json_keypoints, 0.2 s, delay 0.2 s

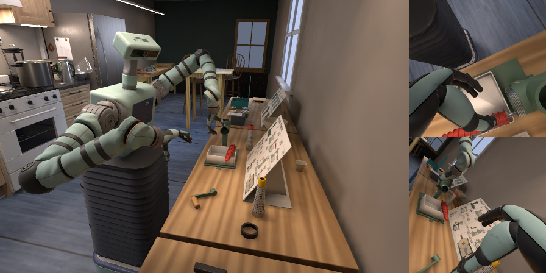R 395 -264 257, 19 43 -88, 46 75 47, 81, tips 13 -10 103, 18 89 104, 3 90 105. L 442 204 176, 58 38 -72, 70 21 68, 45, tips 13 -11 104, 20 -68 105, 5 -68 105. Base. Camera 672 -934 598, -24 89 -37, 96 27 2
{"right": {"points": [372.5, -316.0, 362.9, 371.5, -302.0, 233.6, 417.9, -226.2, 280.5], "thumb": [12.6, -10.4, 103.3], "index": [17.8, 89.0, 104.3], "middle": [3.4, 89.7, 105.3]}, "left": {"points": [372.5, 157.9, 262.6, 464.8, 210.5, 198.1, 419.5, 196.7, 154.3], "thumb": [13.0, -10.7, 104.0], "index": [19.9, -67.5, 105.0], "middle": [5.3, -68.1, 104.8]}, "base": [0.0, 0.0, 0.000]}

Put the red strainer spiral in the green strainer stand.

{"right": {"points": [372.6, -316.2, 362.8, 371.6, -302.2, 233.5, 418.1, -226.3, 280.4], "thumb": [12.6, -10.3, 103.3], "middle": [3.4, 89.6, 105.3]}, "left": {"points": [361.9, 150.2, 276.4, 453.8, 202.8, 211.6, 408.7, 189.0, 168.2], "thumb": [13.1, -10.2, 104.0], "index": [19.9, -67.7, 105.0], "middle": [5.3, -68.1, 104.9]}, "base": [0.0, 0.1, 0.000]}
